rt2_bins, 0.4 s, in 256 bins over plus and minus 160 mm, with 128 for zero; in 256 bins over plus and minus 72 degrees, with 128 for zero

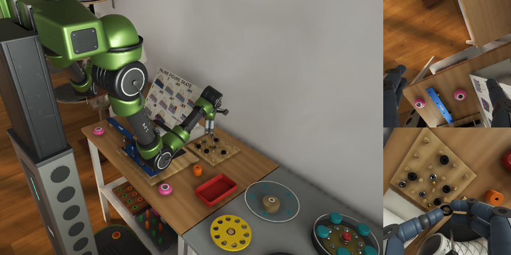R 575 -151 145, 1 0 -100, -75 -66 -1, 9, tips 0 -14 129, 12 13 131, -12 12 131. L 534 539 223, 0 -1 -100, 82 -57 0, 126, tips 0 75 145, 12 -74 147, -12 -74 147. Base. Camera -333 -908 960, 60 57 -56, 71 -71 3

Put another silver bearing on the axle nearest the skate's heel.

0 54 167 138 128 128 147 255 128 128 128 128 128 128 128 128 128 128 128 128 128 128 128 0 128 128 128 128 128 128 128 128 128 128 128 128
